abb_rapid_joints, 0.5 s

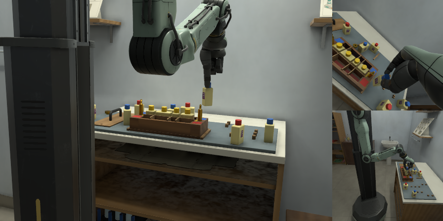R joints -59 -2 119 11 -82 -18, 263 424 212, 1 0 -100, 19 98 1, 7, tips 20 37 148, 21 71 150, 8 54 76, -14 50 68. Torso joints 808. Base. Camera 113 -706 327, 1 98 -19, 100 0 3
MoveAbsJ [-59.5,-1.5,119.4,11.3,-82.2,-17.6], vmax, fine, tool0;
g_MoveTo 6.6;
Set_thumb [19.7,36.9,148.4];
Set_index [21.4,71.4,149.8];
Set_middle [8.5,53.8,76.4];
Set_ring [-13.7,50.4,68.0];
Set_torso [808.3];
Set_base [0.0,0.0,0.0];

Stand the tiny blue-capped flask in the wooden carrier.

MoveAbsJ [-63.5,8.8,107.4,25.6,-88.6,-40.2], vmax, fine, tool0;
g_MoveTo 0.0;
Set_thumb [20.6,46.2,145.5];
Set_index [22.9,61.4,146.7];
Set_middle [8.4,54.0,75.8];
Set_ring [-13.7,51.3,67.4];
